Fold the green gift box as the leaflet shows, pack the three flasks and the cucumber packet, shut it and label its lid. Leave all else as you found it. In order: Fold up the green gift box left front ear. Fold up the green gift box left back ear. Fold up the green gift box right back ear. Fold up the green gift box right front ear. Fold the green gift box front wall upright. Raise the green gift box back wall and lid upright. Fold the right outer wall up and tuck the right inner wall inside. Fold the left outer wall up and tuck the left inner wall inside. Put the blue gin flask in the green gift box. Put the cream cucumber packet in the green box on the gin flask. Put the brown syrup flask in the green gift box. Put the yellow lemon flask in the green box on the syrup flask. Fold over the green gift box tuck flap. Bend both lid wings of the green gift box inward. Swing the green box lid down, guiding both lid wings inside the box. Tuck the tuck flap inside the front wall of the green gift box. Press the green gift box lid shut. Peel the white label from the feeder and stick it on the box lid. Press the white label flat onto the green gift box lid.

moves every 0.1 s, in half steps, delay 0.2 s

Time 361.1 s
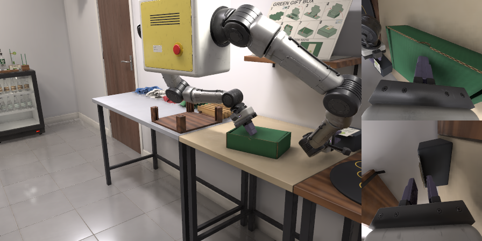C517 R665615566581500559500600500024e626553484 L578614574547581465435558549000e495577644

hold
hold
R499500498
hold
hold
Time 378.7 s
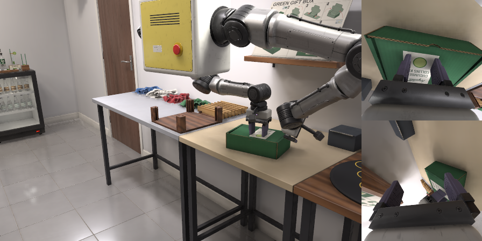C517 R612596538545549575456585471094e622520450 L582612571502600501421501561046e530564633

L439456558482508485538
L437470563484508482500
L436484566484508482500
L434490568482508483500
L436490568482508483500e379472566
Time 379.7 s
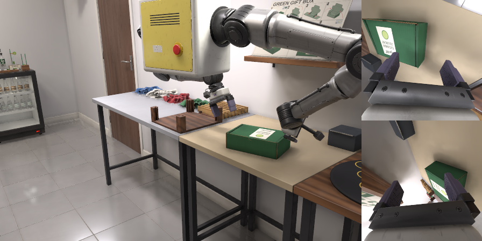C517 R612596538545549575455585471094e622520450 L549598605529590469438543565094e478553672

L496500506499500498500
L502500499
hold
hold
hold
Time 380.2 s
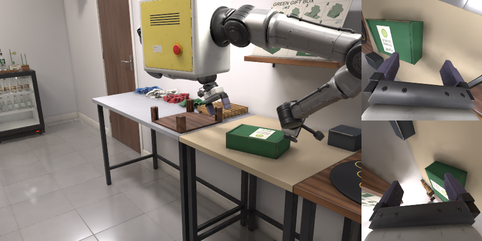C517 R612596538545549575456585471094e622520450 L546597608532588466440547565094e467549675

hold
hold
hold
hold
hold
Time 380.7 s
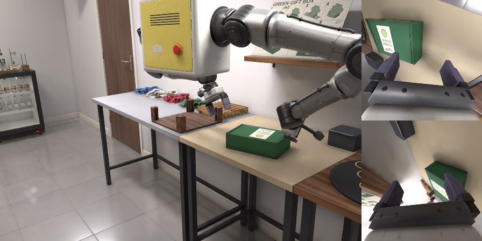C517 R612596538545549575456585471094e622520450 L546597608532588466440547565094e467549675

hold
hold
hold
hold
hold
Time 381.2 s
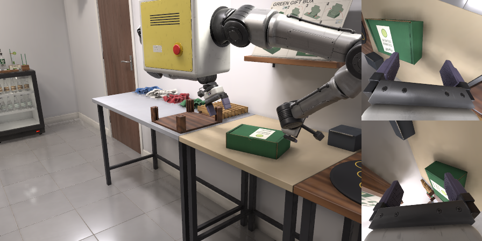C517 R612596538545549575456585471094e622520450 L546597608532588466440547565094e467549675

done
